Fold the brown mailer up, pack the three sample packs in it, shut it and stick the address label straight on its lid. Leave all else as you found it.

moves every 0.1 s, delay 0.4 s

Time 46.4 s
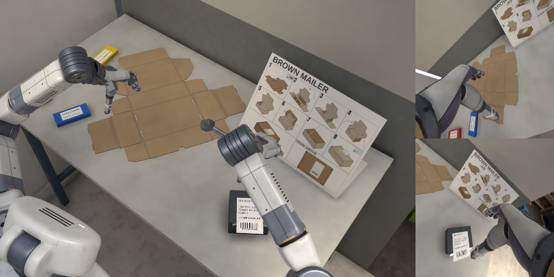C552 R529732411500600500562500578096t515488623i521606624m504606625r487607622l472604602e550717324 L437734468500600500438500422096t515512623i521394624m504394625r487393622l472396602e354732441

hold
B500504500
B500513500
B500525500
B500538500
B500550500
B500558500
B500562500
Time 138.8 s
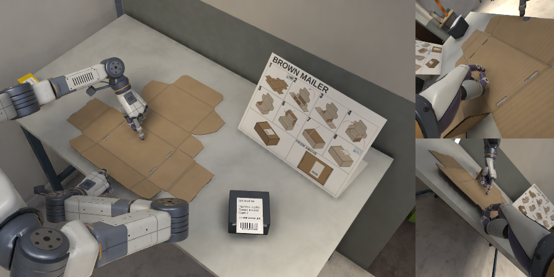C552 R416799431519595526542469585000t532578594i528599624m506540564r490538559l478538554e477745379 L433804501501600499433501574000t532421595i529388620m505460564r490462559l478463555e360740472

R522492514492502505500i499513491e516481495
R523497514493501505500i499510493e515484492
R526499515495501505500i499507496e515486489
R528500517496501504500i499502499 Li497535506
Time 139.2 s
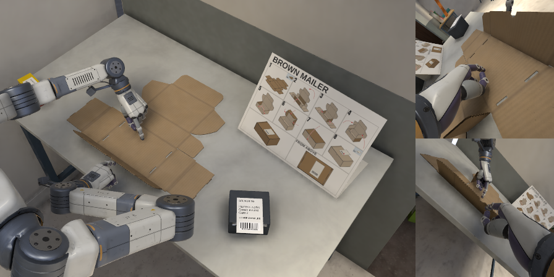C552 R421793435516596521543474586000t532578594i528619618m506540564r490538559l478538554e482739377 L433804502502600499433502574000t532421595i530388620m505460564r490462559l478463555e360740472

R525502519496501504500i499497502
R521505521495501503500i499495503
R517507521495501503500i499494503
R516509520496501504500i499494504
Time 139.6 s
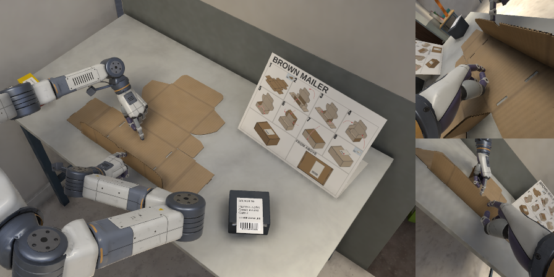C552 R428792438510599514545483588000t532578594i529627612m506540564r490538559l478538554e487734374 L433804501502600499433502574000t532421595i530388620m505460564r490462559l478463555e360740472

R514512518496501504500i499495503e501496502
R512513516495501503500i498494503
R511514513494501503500i498492504
R511517512494501504500i499494503
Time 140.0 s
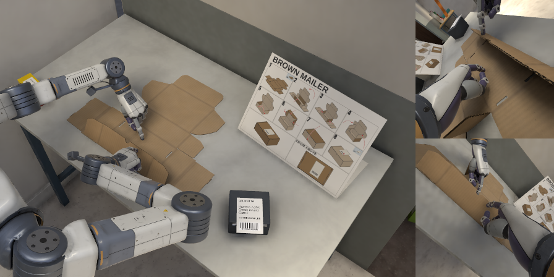C552 R436792445506599508546490588000t532578594i530623615m506540564r490538559l478538554e490731373 L433804501502600499433502574000t532421595i529388620m505460564r490462559l478463555e360740472

Ri499494503
R508517506i499496502
R507517505492501502500i499497501
hold
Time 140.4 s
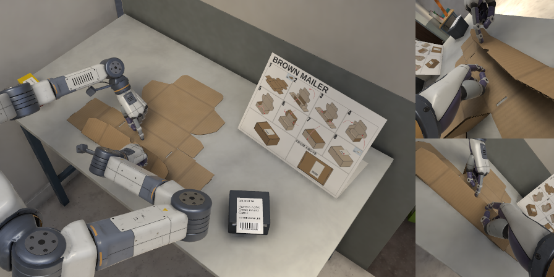C552 R439794449503600506546494589000t532578594i529615619m506540564r490538559l478538554e490730373 L433803501502600500433501574000t532421595i528388621m505460564r490462559l478463555e360740472

Li499534505
R506518503
Re495517495
Ri500498501e490532488
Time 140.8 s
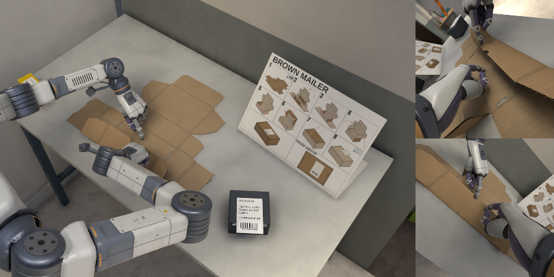C552 R440794451501600507546493589000t532578594i528610621m506540564r490538559l478538554e490730373 L433803501501600500433501574000t532421595i528389621m505460564r490462559l478463555e360740472

Re486539485
R506518504492501502500e483539485
Re479540485 Li500533505
Re476538487
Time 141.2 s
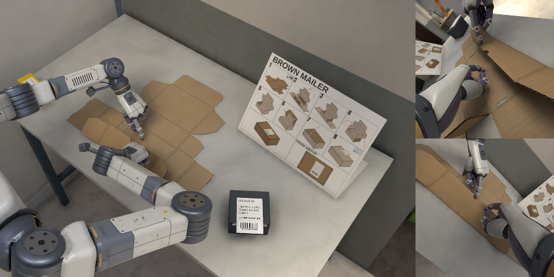C552 R440794451501600507546493589000t532578594i529610621m506540564r490538559l478538554e489736370 L433803501502600500433501574000t532421595i528389621m505460564r490462559l478463555e360740472

Ri499498501e473536488
Re471534490
Re467533491
Re464532492
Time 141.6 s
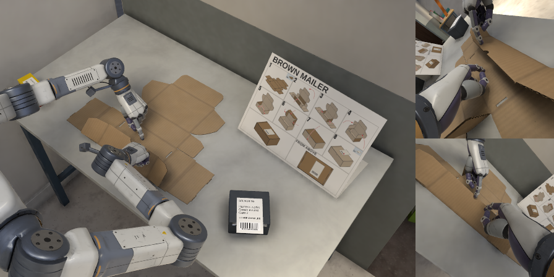C552 R440794451501600507546493589000t532578594i529610621m506540564r490538559l478538554e482751362 L433803501502600500433501574000t532421595i528389621m505460564r490462559l478463555e360740472

Re462530493
Re459527495
R498511495i498498501e466521495
R487500482
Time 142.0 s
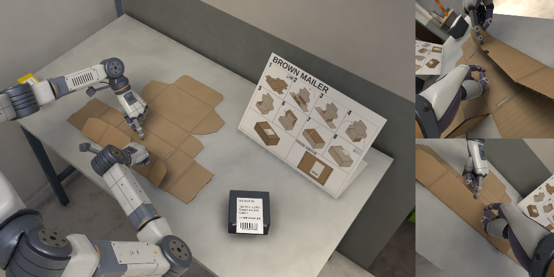C552 R440794451501600508546493589000t532578594i529610621m506540564r490538559l478538554e474762357 L433803501502600500433501574000t532421595i529389621m505460564r490462559l478463555e360740472

R479495472
R478495466495499501500i499497502
R489505460497495501500 Li497534506
R504514458498492500500i501501500
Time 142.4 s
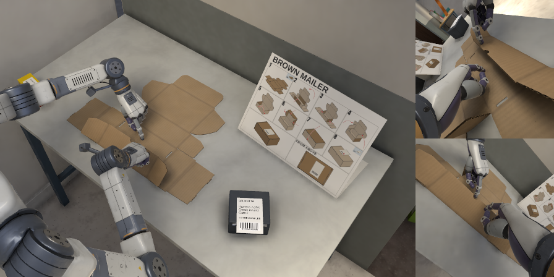C552 R439795448501600505546495589000t532578594i529612621m506540564r490538559l478538554e458774351 L434803501502600499433501574000t532421595i530389621m505460564r490462559l478463555e360740472

R517515464498493500500i501502499
R522508476499495501500i501502498
R527502483499495501500e525484471 Li497534506
R533500482499495500500e529478468
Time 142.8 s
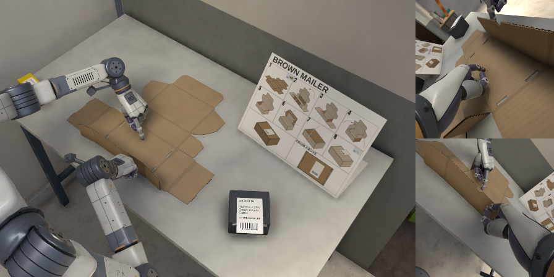C552 R432793435500600501544499590000t532578594i527608623m506540564r490538559l478538554e457775344 L434804502502600499433502574000t532421595i530388620m505460564r490462559l478463555e360740472

R538506484499496500500 Li497534506
R535516491499496501500
R532519503499495501500
R529515516500491500500 Li497533506
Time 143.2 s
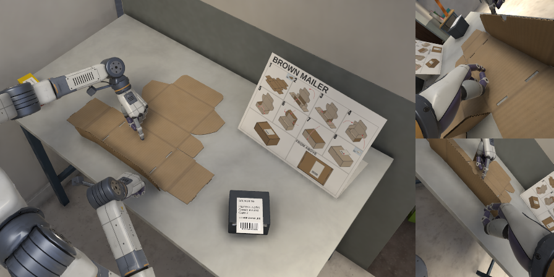C552 R439796422500600501535499594000t532578594i528609621m506540564r490538559l478538554e466771327 L434804502501600499433502574000t532421595i530388620m505460564r490462559l478463555e360740472

R526507522500486500500
R524501521500483500500
R521497519500481500500
R517496518500481500500
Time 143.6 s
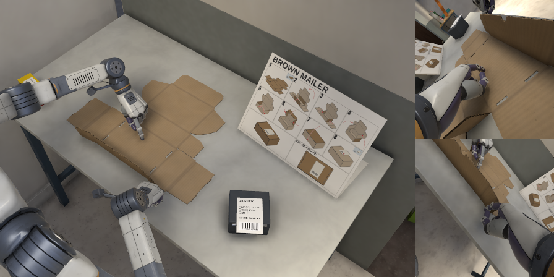C552 R453800417500600500529500596000t532578594i528609621m506540564r490538559l478538554e475763317 L433804501501600499433502574000t532421595i530388620m505460564r490462559l478463555e360740472

R515496519500481501500i500501500
R514497520500481501500
R512497520500481500500i500502500
R510498521500481500500i500503499
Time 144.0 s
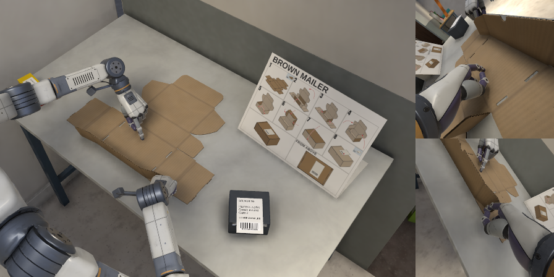C552 R464801425500600500503500600000t532578594i529608622m506540564r490538559l478538554e485755322 L433804501501600499433502574000t532421595i530388620m505460564r490462559l478463555e360740472

R508498522500481501500 Li497533506
R506498523500480501500i500503499
R504498523500480500500i500503499
R501499523500481500500i500503499
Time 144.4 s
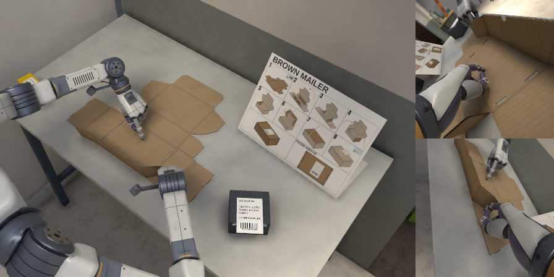C552 R468799431500600500479500598000t532578594i529608622m506540564r490538559l478538554e489751328 L433804502501600499433502574000t532421595i530388620m505460564r490462559l478463555e360740472

R499500523499481500500
R497500523499481500500
R494500523500481500500i500503499 Li497533506
R489501522500481500500
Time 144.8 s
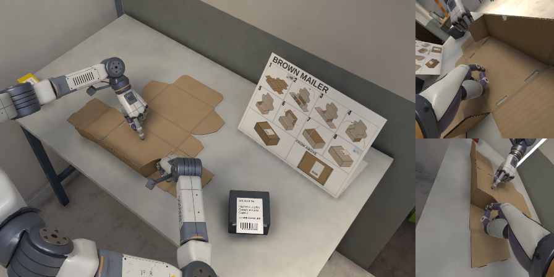C552 R470797440500600501449499586000t532578594i529609622m506540564r490538559l478538554e491748341 L433804502501600499433502574000t532421595i530388620m505460564r490462559l478463555e360740472

R482502519499481500500
R476503516499482500500i501503499
R474504509500486500500i501503498 Li496532507
R475506501500492500500
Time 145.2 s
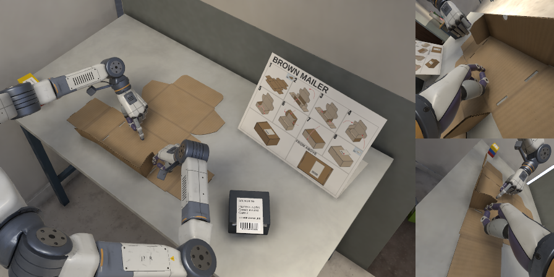C552 R468796447500600500430500571000t532578594i529610622m506540564r490538559l478538554e489747352 L433804502501600499433502574000t532421595i529388620m505460564r490462559l478463555e360740472

R483507497
Ri501500500
R501503502
hold
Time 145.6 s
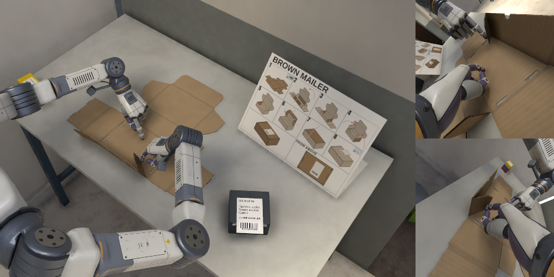C552 R458796452500600501414500551000t532578594i529612621m506540564r490538559l478538554e485748363 L433804502501600499433502574000t532421595i529387620m505460564r490462559l478463555e360740472

Ri501498501
R509501503499502501500i500497501 Li497534506
R519498503499506500500
R531496498499510500500
R539496490500514500500 Li497535506
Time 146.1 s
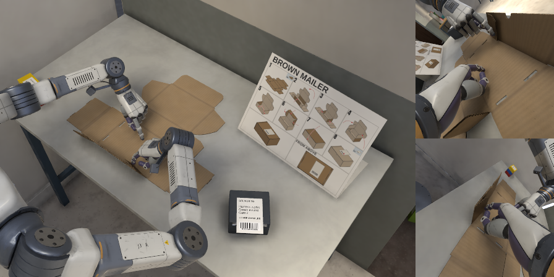C552 R454797451500600501413500550000t532578594i529612620m506540564r490538559l478538554e484748362 L433804502502600499433502575000t532421595i529387620m505460564r490462559l478463555e360740472

R544498488500514500500
R546501493500511500500
R546504503499509501500
R546506510499508500500 Li498534505
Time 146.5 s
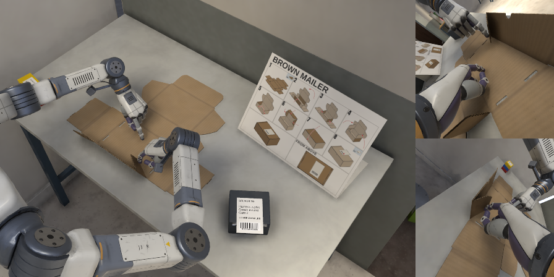C552 R461795451500600500417500556000t532578594i529610621m506540564r490538559l478538554e486747360 L433804501502600499434502575000t532421595i529387620m505460564r490462559l478463555e360740472

R541506515499509500500e502492510
R533506515500511500500e502494509
R527507514500515500500
R523508513500517500500 Li497534506
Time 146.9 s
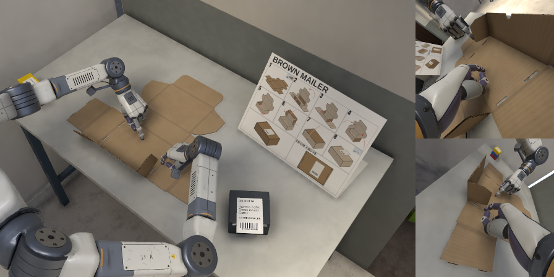C552 R479795446500600500428500570000t532578594i529610621m506540564r490538559l478538554e490745352 L433804501502600499433502575000t532421595i529388621m505460564r490462559l478463555e360740472

R520508513499518500500
R519508513499518500500
R518510513500517499500
R515514511500514499500
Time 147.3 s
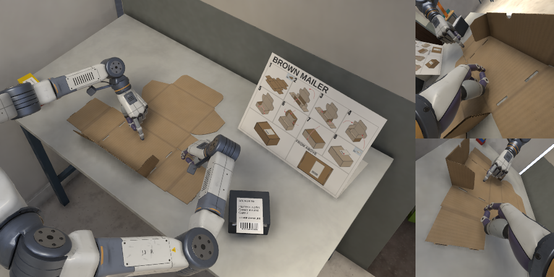C552 R493796451499600500441499580000t532578594i529610621m506540564r490538559l478538554e491743356 L434804501502600499433502574000t532421595i529388620m505460564r490462559l478463555e360740472

R509518509500509500500
R504519507
R500515505
R499510505
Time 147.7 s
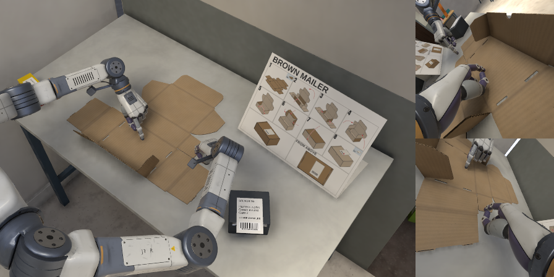C552 R501799456500600500465500594000t532578594i529610621m506540564r490538559l478538554e490744357 L433804501502600499433502574000t532421595i529388620m505460564r490462559l478463555e360740472

R496507507 Li497534506
R491507510
R490507510
Ri501502500 Li497533506
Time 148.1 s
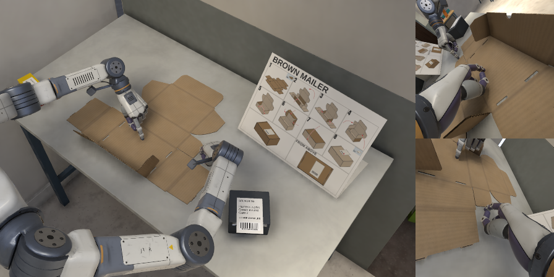C552 R502804457500600501470499596000t532578594i529610621m506540564r490538559l478538554e488745359 L433804501502600499433502574000t532421595i529388620m505460564r490462559l478463555e360740472

R495508505i503505499
R496506505
R497506504498499502500
R498506504501499504500i505508498
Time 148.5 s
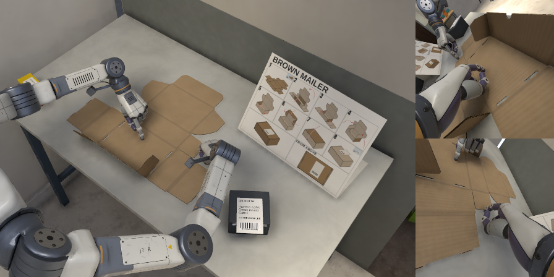C552 R500803459499600502471498596000t532578594i526603623m506540564r490538559l478538554e487746360 L433804501501600499433502574000t532421595i529388620m505460564r490462559l478463555e360740472

R498505503504499507500i506509497
R498504504505498509500i506511496
R497501505506498510500i507511496
R495500506507498510500i508512495
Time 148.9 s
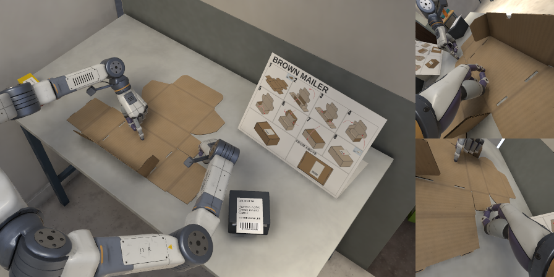C552 R500803459499600503472497596000t532578594i525602624m506540564r490538559l478538554e487746360 L433804501501600499433502574000t532421595i529388620m505460564r490462559l478463555e360740472

R494498506507499510500i508513495
R492496508506498509500i509514494
R491495509505498507500i509515494
R489493510503498504500i510516493
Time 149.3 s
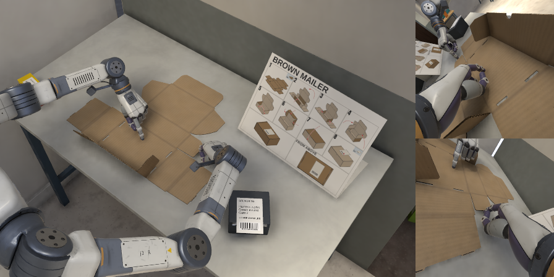C552 R500804459486598512473485595000t532578594i526603624m506540564r490538559l478538554e486749358 L433804501501600499433502575000t532421595i529388620m505460564r490462559l478463555e360740472

R489492511500498501500i508515492
R493489510498499499500i504507496e506492501 Li497533506
R493488510496499496500i503506496
R492488510495500494500i501502499
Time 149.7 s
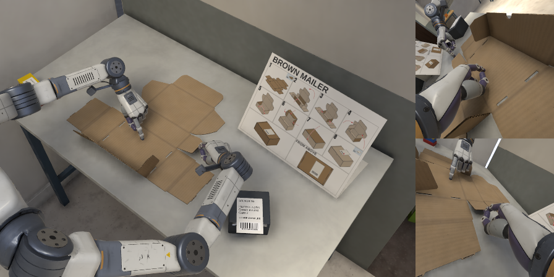C552 R497801461475595520475474593000t532578594i532612621m506540564r490538559l478538554e484751358 L433804501501600499433502575000t532421595i529388620m505460564r490462559l478463555e360740472

R489492513494500493500i500501499
R487498514495500494500i498500500
R485501516495500495500i497498501
R484501517495500495500i496496502 Li497534506
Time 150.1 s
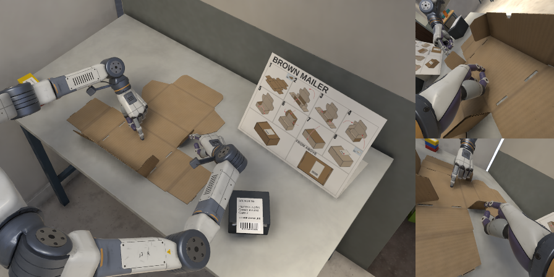C552 R494796463478596518473476593000t532578594i537621616m506540564r490538559l478538554e486748358 L433804502501600499433502574000t532421595i529388620m505460564r490462559l478463555e360740472

R482501518495499494500i497495503
R482504518495500494500i496495503
R483508517495500495500i496495503
R485510516496500496500i496496502
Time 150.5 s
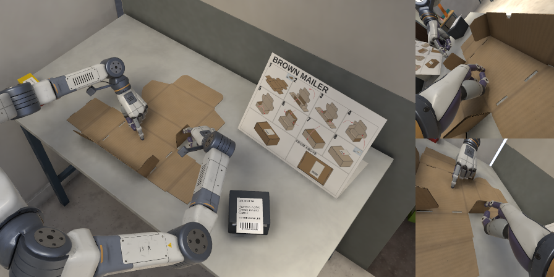C552 R488793468487599510472486595000t532578594i534619616m506540564r490538559l478538554e487745363 L433804502501600499433502574000t532421595i529388620m505460564r490462559l478463555e360740472

R488514514496500496500i497495502
R490516513496500496500
R493516511i500496501
R495516508499500499500
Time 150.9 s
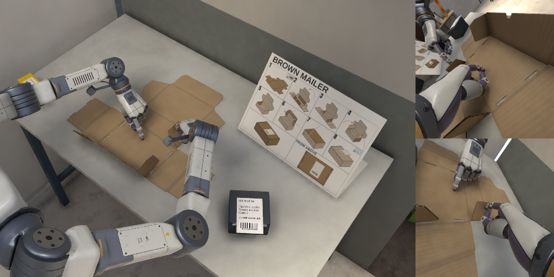C552 R480794474495600504471495595000t532578594i529613620m506540564r490538559l478538554e484744370 L433804502501600499433502574000t532421595i529388620m505460564r490462559l478463555e360740472

R498514505i501499500
R499510504 Li497535506
hold
Ri501500500
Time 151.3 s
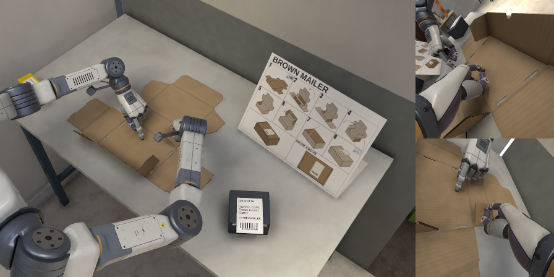C552 R476798477499600501471499596000t532578594i527608622m506540564r490538559l478538554e481744374 L433804502501600499433502574000t532421595i529387620m505460564r490462559l478463555e360740472

R502504503
hold
Ri501501500
R504498501i501501500
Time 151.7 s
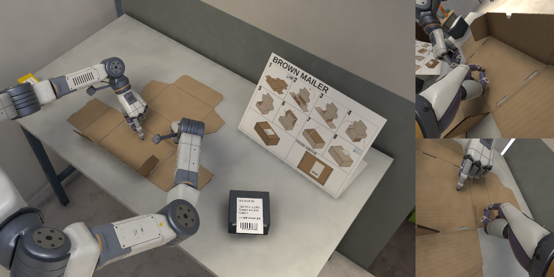C552 R475801478500600501471499596000t532578594i528608622m506540564r490538559l478538554e479745375 L433804501502600499433502574000t532421595i529388620m505460564r490462559l478463555e360740472

R509489497
R518480491i501502500
R526477484
R531481477499501500500e522489474
R530489470499503500500i499499500
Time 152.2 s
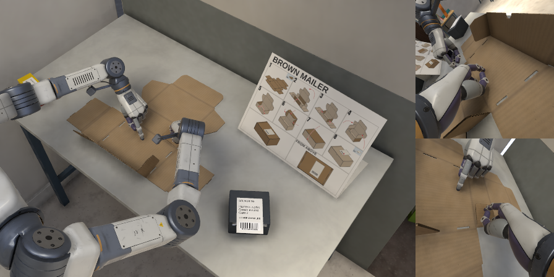C552 R477798477500600501471499596000t532578594i529609622m506540564r490538559l478538554e481744374 L433804502502600499433502574000t532421595i529388620m505460564r490462559l478463555e360740472

R527496464499506500500
R521502458499510501500
R518504457499512501500
R516506457499512501500
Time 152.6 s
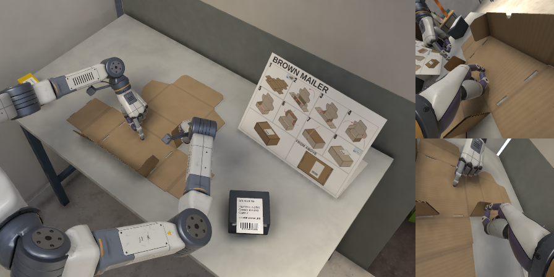C552 R487790467501600501473499596000t532578594i529610622m506540564r490538559l478538554e489741363 L433804502502600499433502574000t532421595i529388620m505460564r490462559l478463555e360740472

R513506461500513500500
R509508464499514500500
R505510469499515501500
R502511473499516501500
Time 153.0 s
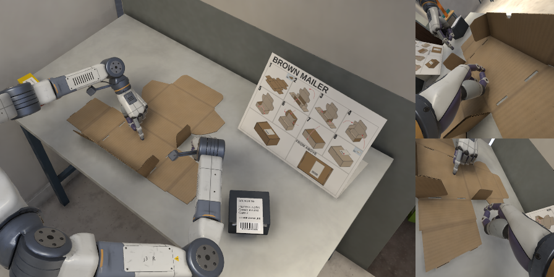C552 R495790448500600501488499599000t532578594i529609622m506540564r490538559l478538554e495742343 L433804501502600499433502574000t532421595i529388620m505460564r490462559l478463555e360740472

R498512476499517500500
R496513478499517500500
R495514480499517501500
R494514480499518501500
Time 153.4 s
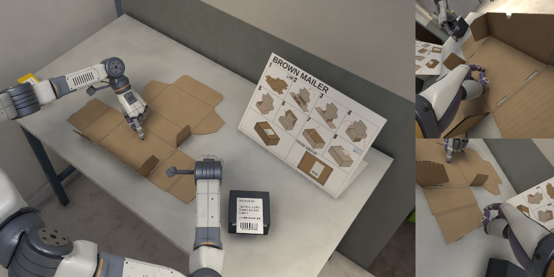C552 R497792433500600501509499600000t532578594i529610622m506540564r490538559l478538554e495742327 L433804502502600499433502574000t532421595i529388620m505460564r490462559l478463555e360740472

R494515483499517500500
R495517487500514500500
R497519493500509500500
R498519499
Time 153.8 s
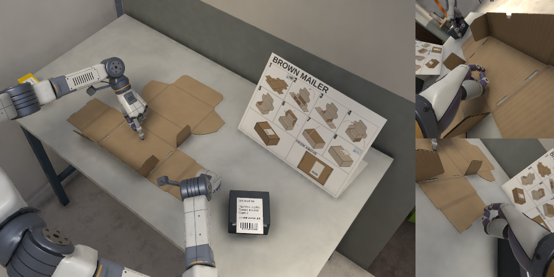C552 R495796424500600500531500595000t532578594i529610622m506540564r490538559l478538554e493743320 L433804502502600499433502574000t532421595i529388620m505460564r490462559l478463555e360740472

R499515504
R499510505
R496507507
R491507511i501500500
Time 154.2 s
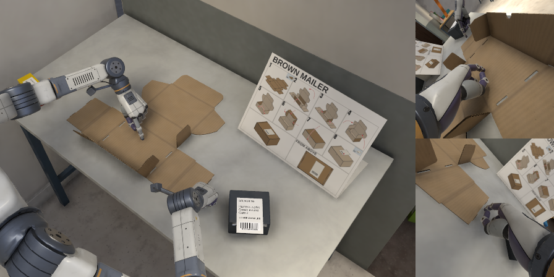C552 R492802418500600501547499588000t532578594i529610622m506540564r490538559l478538554e490747314 L433804501502600499433502574000t532421595i529388620m505460564r490462559l478463555e360740472

R491506511
R494506508
R496505506i504500500
R497504505i506501500
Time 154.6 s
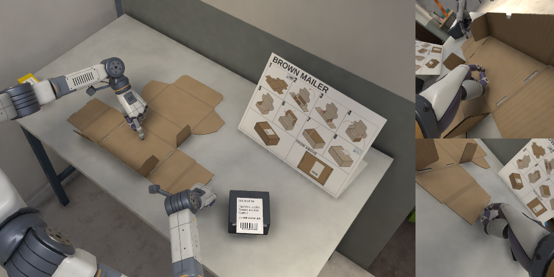C552 R490804420501600502547498588000t532578594i526610621m506540564r490538559l478538554e488750316 L433804501501600499433502574000t532421595i529388620m505460564r490462559l478463555e360740472

R497502505499498504500e504495501
R498501504501498506500i508501500
R499499504504498508500
R498497504506497510500i509501499
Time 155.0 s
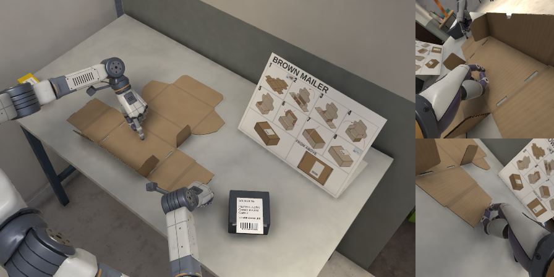C552 R490804421501600502548498587000t532578594i523609622m506540564r490538559l478538554e488750317 L433804501501600499433502574000t532421595i529388620m505460564r490462559l478463555e360740472

R497494505507497511500i510501499
R496493506508497511500
R495492507507497510500i511500499
R493491508507497509500i512500499
